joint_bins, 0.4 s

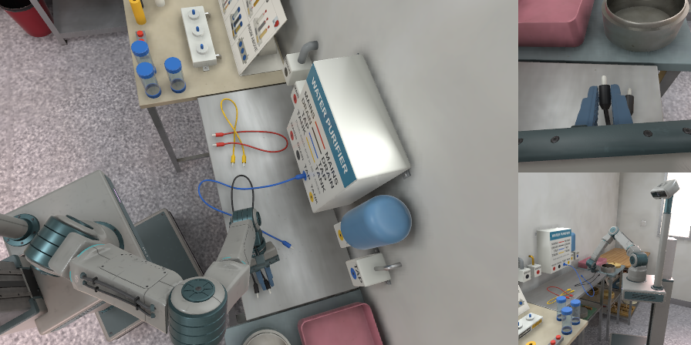R joints 58 61 45 118 70 -87 157, 434 -334 51, -11 -81 -58, -99 15 -1, 15. Torso joints 537. Base. Camera 336 -258 1033, 26 23 -94, 84 -53 10

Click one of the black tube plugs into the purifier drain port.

146 78 159 166 139 143 107 0 130 128 128 128
